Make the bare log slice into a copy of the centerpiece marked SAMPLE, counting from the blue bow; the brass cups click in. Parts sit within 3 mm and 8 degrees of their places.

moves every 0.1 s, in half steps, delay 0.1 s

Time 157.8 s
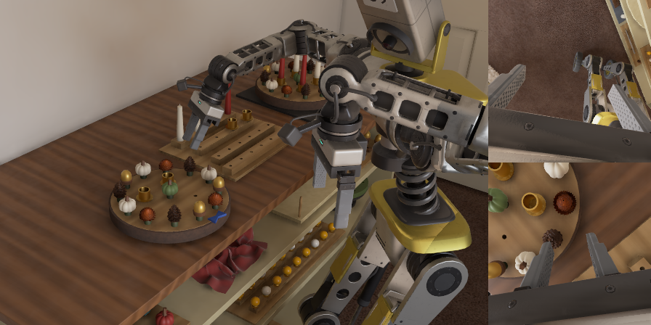C529 R472702634461590482458500591044e547644687 L538643469500600500483500599110e604602443

R551502593
R547502595
R545504596
R542504598e560458500
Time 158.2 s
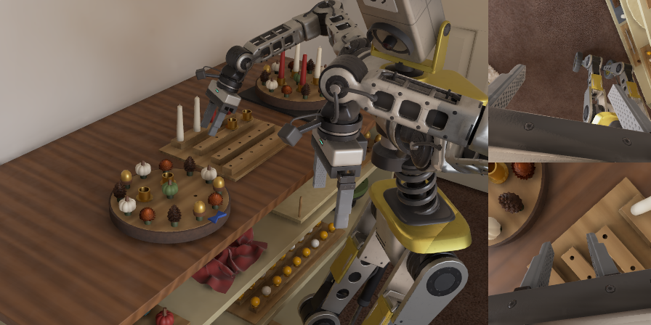C529 R482702655461591482458500591044e564631692 L538643469500600500483500599110e604602443

R540504599e552472498
R540504599
R538504600
R536504599
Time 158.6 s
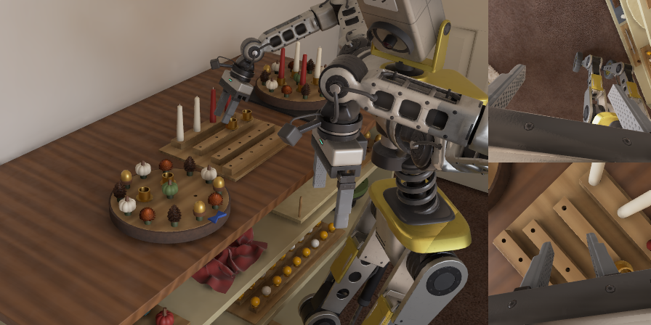C529 R492703680461591482458500591044e578622692 L538643469500600500483500599110e604602443

R532502597
R528502581
R519502558
R511502531
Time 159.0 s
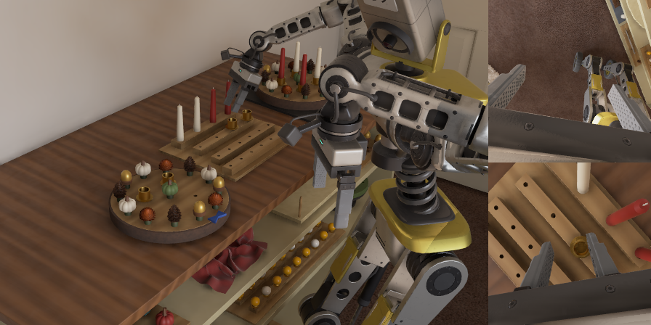C529 R498703698461590482458500591044e582622692 L538643469500600500483500599110e604602443

R503500510
hold
hold
R500518500
R500536500
